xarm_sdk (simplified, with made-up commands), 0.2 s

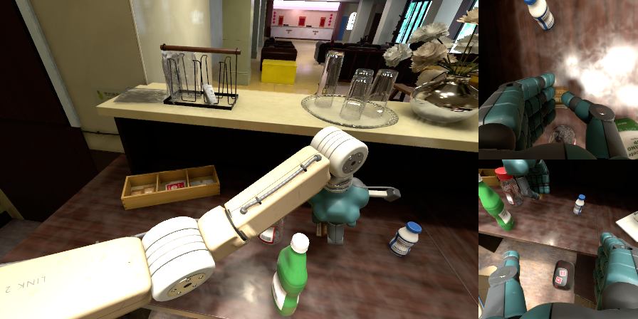R 591 -307 949, 56 50 -66, 71 -71 6, 156, tips 0 -96 181, 43 93 184, 14 93 184, -14 93 184, -43 93 184. L 768 10 872, 33 -11 -94, -85 -47 -24, 11, tips 0 20 179, 43 -17 183, 14 -17 183, -14 -17 183, -43 -17 183. Camera 320 -49 1317, 62 55 -56, 68 -73 3
right.set_servo_cartesian([590.6, -306.6, 949.4, 174.8, -48.8, 48.9])
right.set_gripper_position(850)
right.move_thumb(0.0, -95.8, 180.6)
right.move_index(42.7, 92.9, 183.7)
right.move_middle(14.2, 92.9, 183.7)
right.move_ring(-14.2, 92.9, 183.7)
right.move_little(-42.7, 92.9, 183.7)
left.set_servo_cartesian([767.6, 10.2, 872.2, -165.6, -14.3, -64.8])
left.set_gripper_position(59)
left.move_thumb(0.0, 19.8, 179.3)
left.move_index(42.7, -16.9, 183.1)
left.move_middle(14.2, -16.9, 183.1)
left.move_ring(-14.2, -16.9, 183.1)
left.move_little(-42.7, -16.9, 183.1)

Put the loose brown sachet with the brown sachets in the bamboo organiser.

right.set_servo_cartesian([590.5, -306.6, 949.3, 174.8, -48.8, 48.9])
left.set_servo_cartesian([767.1, 10.9, 871.6, -165.6, -14.3, -64.8])
left.set_gripper_position(50)
left.move_thumb(0.0, 19.7, 179.0)
left.move_index(42.7, -15.7, 182.6)
left.move_middle(14.2, -15.7, 182.6)
left.move_ring(-14.2, -15.7, 182.6)
left.move_little(-42.7, -15.7, 182.6)
